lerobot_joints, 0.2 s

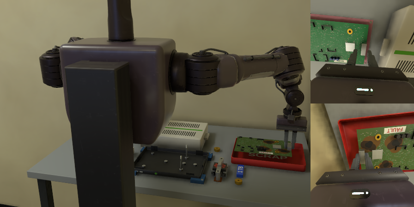R joints 92 52 -121 53 -66 18 -84, 539 -513 902, 0 0 -100, 3 100 0, 15. L joints 94 20 -125 59 -62 19 -48, 610 207 902, 0 0 -100, -1 -100 0, 31. Torso joints 794. Base. Camera -855 -374 1503, 91 28 -30, 28 -96 -3
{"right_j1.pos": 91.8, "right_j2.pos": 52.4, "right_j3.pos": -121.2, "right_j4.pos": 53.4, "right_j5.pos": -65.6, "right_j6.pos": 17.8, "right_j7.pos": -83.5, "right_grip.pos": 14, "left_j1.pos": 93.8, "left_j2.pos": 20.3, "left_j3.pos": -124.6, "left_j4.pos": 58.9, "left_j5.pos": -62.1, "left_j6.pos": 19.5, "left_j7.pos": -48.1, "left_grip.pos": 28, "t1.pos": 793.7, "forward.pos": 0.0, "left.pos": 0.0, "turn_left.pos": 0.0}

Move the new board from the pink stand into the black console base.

{"right_j1.pos": 91.1, "right_j2.pos": 52.1, "right_j3.pos": -121.2, "right_j4.pos": 52.6, "right_j5.pos": -65.1, "right_j6.pos": 18.3, "right_j7.pos": -83.7, "right_grip.pos": 8, "left_j1.pos": 93.8, "left_j2.pos": 20.4, "left_j3.pos": -124.6, "left_j4.pos": 59.0, "left_j5.pos": -62.1, "left_j6.pos": 19.4, "left_j7.pos": -48.1, "left_grip.pos": 28, "t1.pos": 793.8, "forward.pos": 0.0, "left.pos": -0.1, "turn_left.pos": 0.0}
